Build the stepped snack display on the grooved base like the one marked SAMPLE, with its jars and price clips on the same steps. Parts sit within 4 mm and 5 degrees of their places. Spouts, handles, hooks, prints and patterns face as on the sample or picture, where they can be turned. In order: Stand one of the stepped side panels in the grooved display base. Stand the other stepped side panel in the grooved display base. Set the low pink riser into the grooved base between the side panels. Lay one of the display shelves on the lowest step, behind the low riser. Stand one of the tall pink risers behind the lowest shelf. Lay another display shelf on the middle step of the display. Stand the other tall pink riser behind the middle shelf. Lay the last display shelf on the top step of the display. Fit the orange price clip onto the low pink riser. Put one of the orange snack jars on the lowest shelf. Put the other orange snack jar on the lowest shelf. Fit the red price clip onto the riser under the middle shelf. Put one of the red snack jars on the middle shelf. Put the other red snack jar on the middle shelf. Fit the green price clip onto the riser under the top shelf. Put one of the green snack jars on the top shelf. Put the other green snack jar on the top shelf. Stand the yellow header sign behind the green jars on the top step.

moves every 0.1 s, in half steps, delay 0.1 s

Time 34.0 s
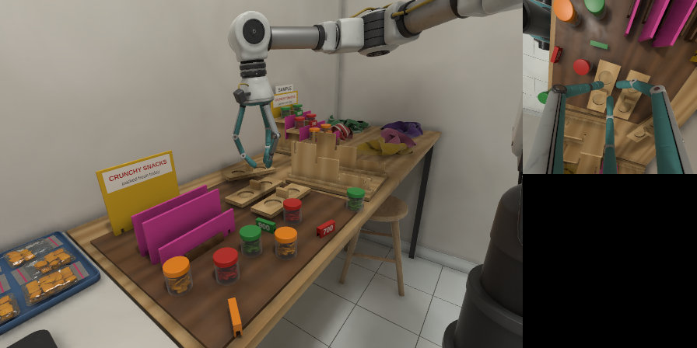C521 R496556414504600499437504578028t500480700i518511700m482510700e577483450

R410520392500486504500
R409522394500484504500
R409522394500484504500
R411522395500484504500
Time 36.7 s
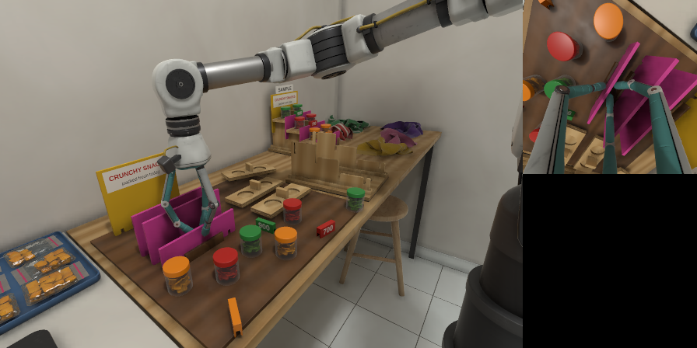C521 R464577376500600500424500564018t500485700i514508700m487508700e540494422

Rt500502500i498499500m502499500
Rt500503499i496498499m504498499
Rt500508497i491495496m510495496
Rt500515494i482490492m518490492
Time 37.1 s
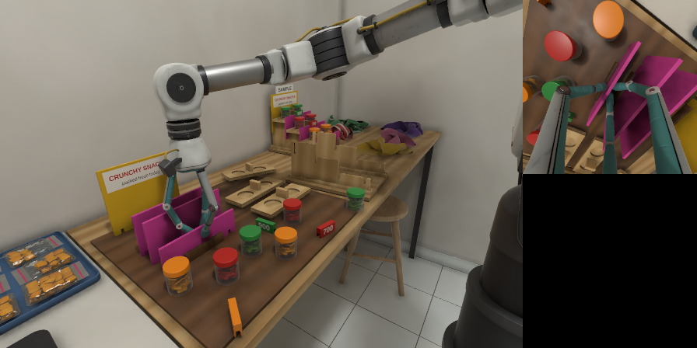C521 R464578376500600500424500564010t500488699i510506699m491506699e540494422

Rt500515495i484490493m516490493
Ri488490494m512490494
hold
Rm512489494
Rt500514495m511489494
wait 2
R502474496i489489495
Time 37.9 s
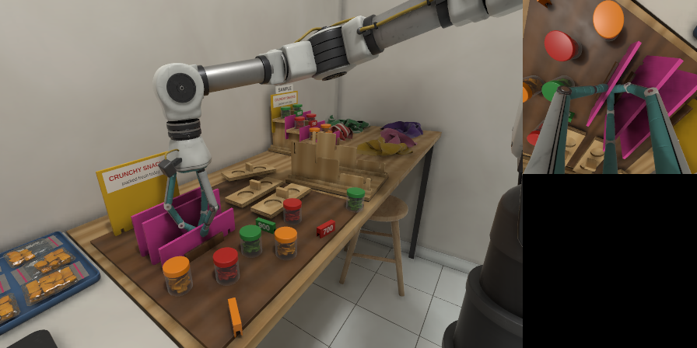C521 R464578376500600499424500564002t500490698i505504697m496504697e540494422

R501448498
R502416501
R507398505500506500500m510488495
R515388515500514500500
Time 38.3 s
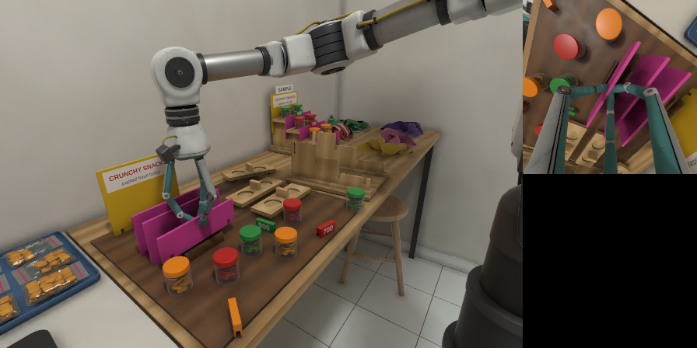C521 R464570376500600500424500564002t500490698i505504697m496504697e540491423

R524388526500522500500t500513495i487491493m514491493
R535396540501532498500e533458543
R543406552501540498500e541466546
R551422558501548498500
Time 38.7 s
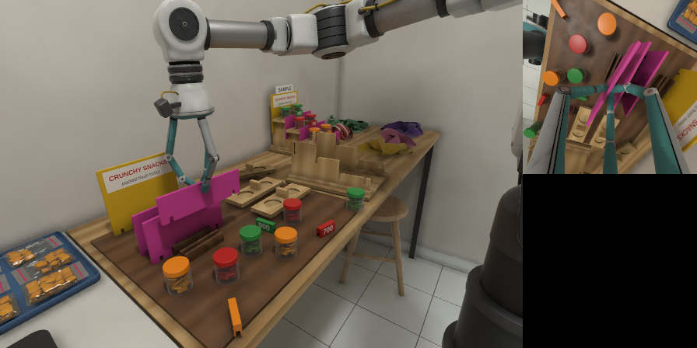C521 R468553381499600500432500574002t500490698i504504697m496504697e543483428

R554436561500550500500
R554450561500552500500
R554460561501552498500
R554468561501552498500
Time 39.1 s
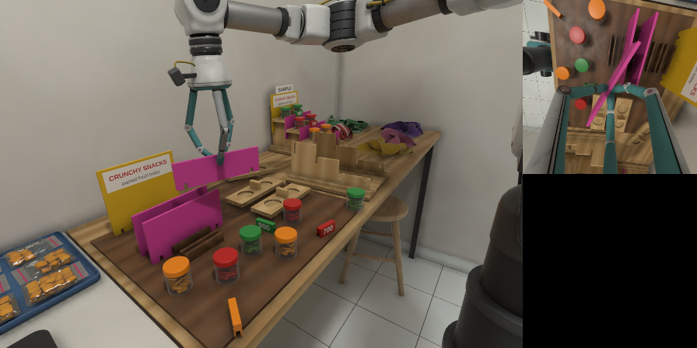C521 R476543391499600500455500589002t500490698i504504697m496504697e551479437

R555474559501550498500
R557480558500550500500
R558484556500550500500
R558488556501552498500
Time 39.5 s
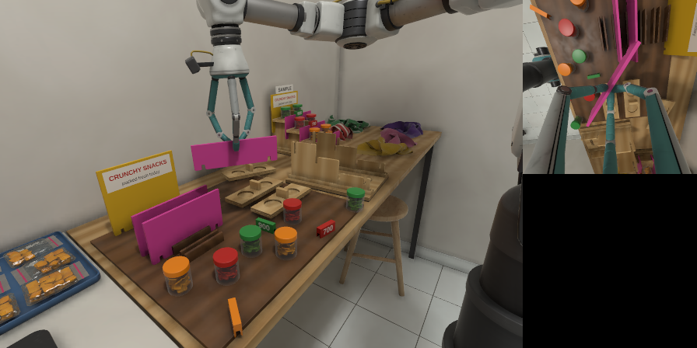C521 R485539402499600500482500598002t500490698i504504697m496504697e561478443

R559490555501552498500
R560492553501552498500
R561494551500550500500
R561496549500550500500m513490494
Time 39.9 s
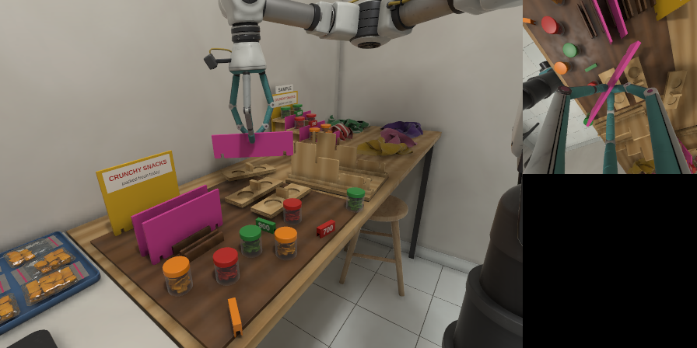C521 R494538411500600500511500599002t500490698i504504697m496504697e572478449

R561498549500550500500
R562500547501552498500
R565502546501552498500
R566502543501552498500
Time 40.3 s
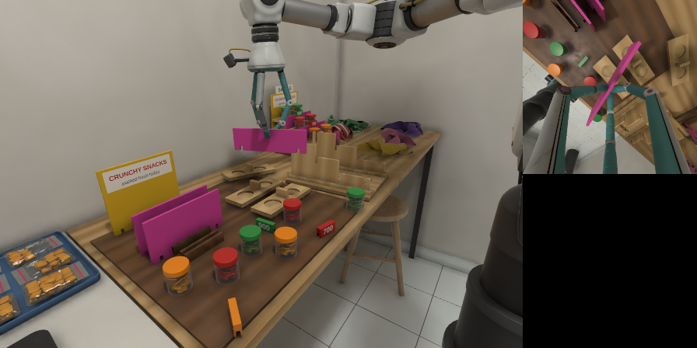C521 R504538419500600500539500592002t500490698i504504697m496504697e584478453

R567502541500552500500
R568502539500550500500
R569504537500550500500
R570504535500550500500
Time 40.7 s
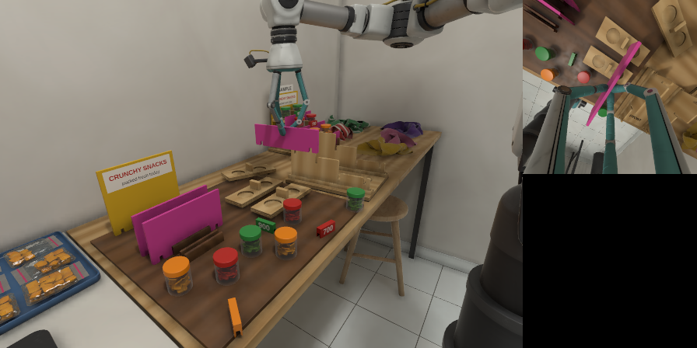C521 R515539427500600500563500578002t500490698i504504697m496504697e596478456

R570504533501552498500
R571502532501552498500
R572502530500552500500
R575502529500552500500
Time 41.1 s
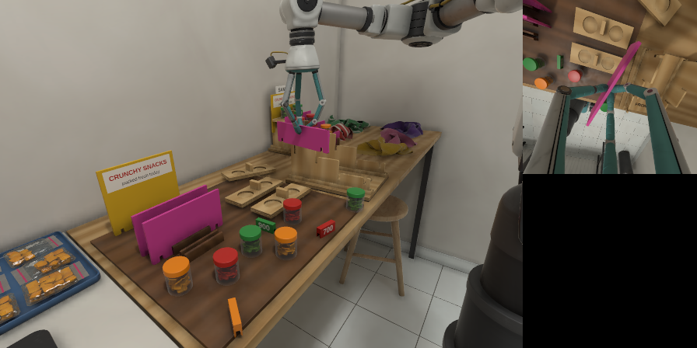C521 R526540433500600500583500556002t500490698i504504697m496504697e609478456

R576502527500552500500
R576502525500550500500
R577502523500550500500
R578502521500550500500
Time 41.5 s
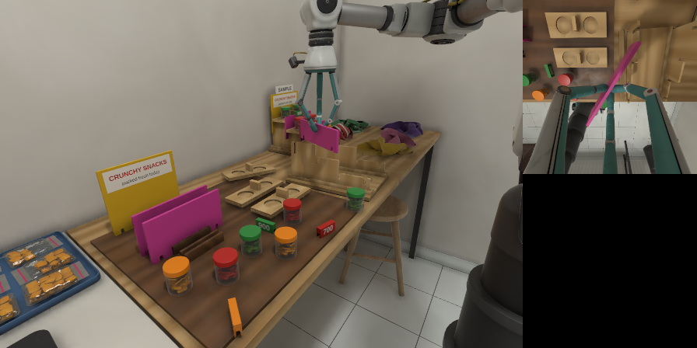C521 R539541437499600500595501531002t500490698i504504697m496504697e623477456

R579502520500552500500
R579504520501552498500
R581508519501552498500
R582510517501550498500
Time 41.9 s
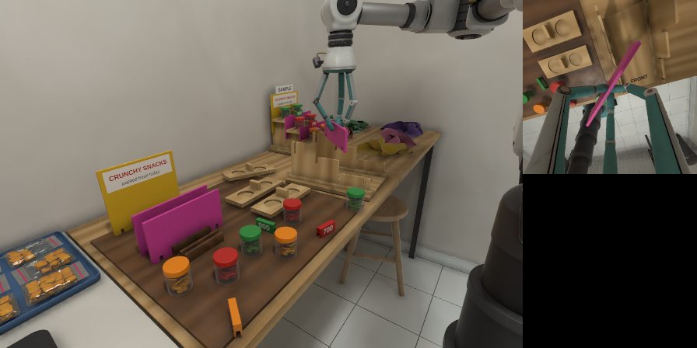C521 R551541441499600500600500502002t500490698i504504697m496504697e637475453

R580512516500550500500
R581518514500552500500
R581524514500552500500
R584534513500552500500
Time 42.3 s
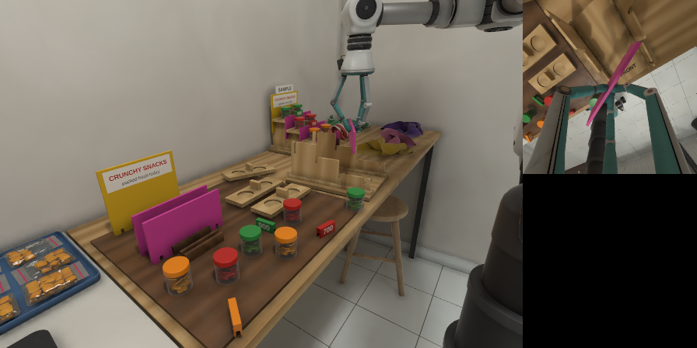C521 R564544445500600500597501474002t500490698i504504697m496504697e651472447

R582546512500550500500
R576564512500546500500
R565580511500540500500
R545582507500528500500
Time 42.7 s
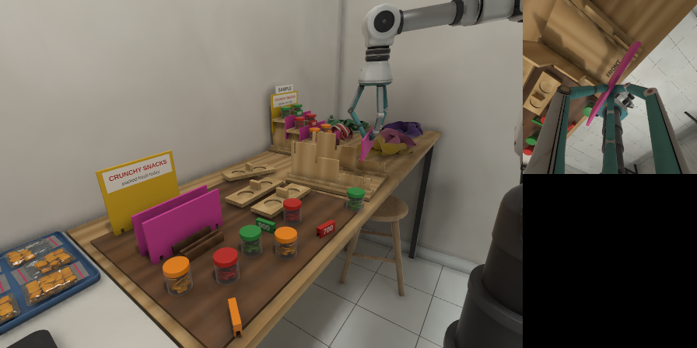C521 R577552447500600500586500449002t500490698i504504697m496504697e664468440

R528572501500516500500
R513548499500508500500
hold
hold
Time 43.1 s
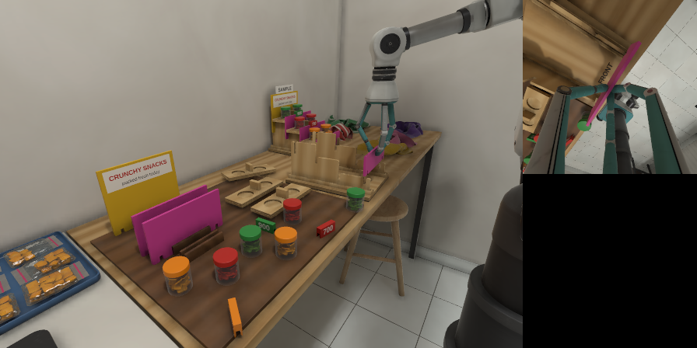C521 R582564448500600500580500440002t500490698i504504697m496504697e667467438

hold
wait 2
R498502495502500501500
R498506495503500503500
R498510495505500504500
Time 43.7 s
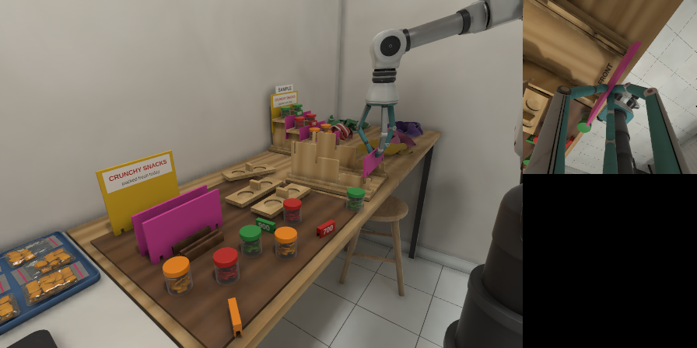C521 R582565448499600500580501440002t500490698i504504697m496504697e667467438

R500512496505500504500
R500512496
R502514496
R499514497
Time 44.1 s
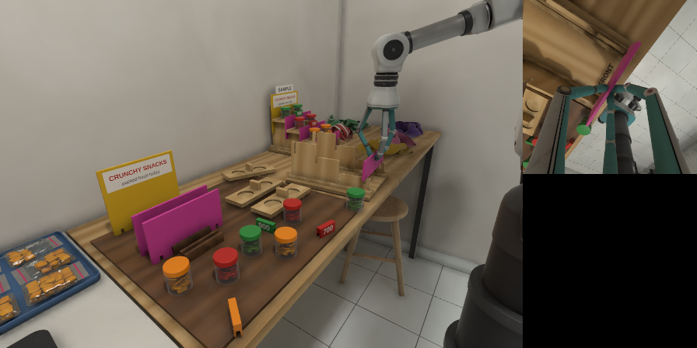C521 R582567448498600502580503440002t500490698i504504697m496504697e668467438

R499514497
R499512497
R501512498
R501512498
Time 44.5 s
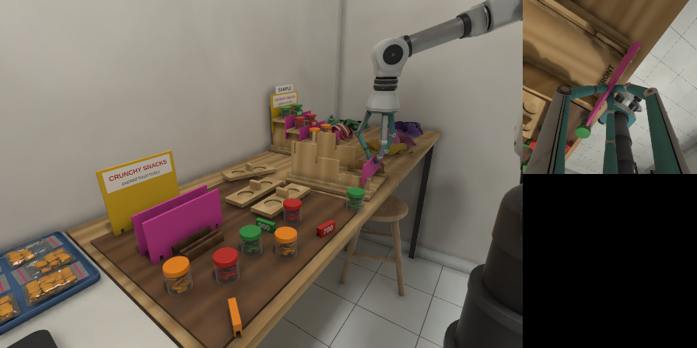C521 R582570448497600502580503440002t500490698i504504697m496504697e667468438

R502512496
R500512496
R500512496
R499512497
